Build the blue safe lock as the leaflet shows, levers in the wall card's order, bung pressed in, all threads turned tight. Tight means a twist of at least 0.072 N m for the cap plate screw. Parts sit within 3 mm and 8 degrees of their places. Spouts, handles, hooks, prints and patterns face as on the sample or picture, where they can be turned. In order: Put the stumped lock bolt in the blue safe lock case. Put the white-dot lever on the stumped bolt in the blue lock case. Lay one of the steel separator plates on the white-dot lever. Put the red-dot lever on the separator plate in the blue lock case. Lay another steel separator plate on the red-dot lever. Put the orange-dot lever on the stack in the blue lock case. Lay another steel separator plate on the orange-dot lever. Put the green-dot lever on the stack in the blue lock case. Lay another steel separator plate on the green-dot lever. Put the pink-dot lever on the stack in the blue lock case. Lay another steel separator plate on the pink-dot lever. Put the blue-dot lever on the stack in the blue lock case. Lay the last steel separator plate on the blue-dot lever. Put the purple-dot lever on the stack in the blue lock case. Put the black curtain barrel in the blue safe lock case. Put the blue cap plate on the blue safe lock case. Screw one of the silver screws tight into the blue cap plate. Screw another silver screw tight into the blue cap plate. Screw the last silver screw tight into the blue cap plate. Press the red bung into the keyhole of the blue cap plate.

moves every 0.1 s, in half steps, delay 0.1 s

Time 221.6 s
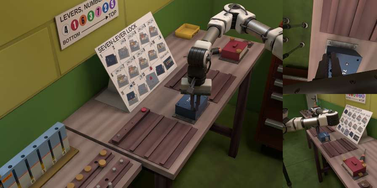C536 R543712507500600500402500521008e591650585

hold
R500500500500500500500
hold
hold
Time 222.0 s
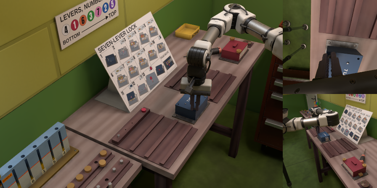C536 R543712507500600499402500522008e591650585

hold
R500500500500500500510
R500500500500500500505
hold
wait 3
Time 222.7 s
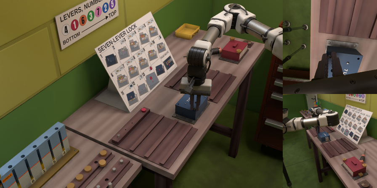C536 R543712507500600499402500522013e591650585

R500500500500496500500
R500500500500460500500
R501502502500414500500
R500502500500388500500
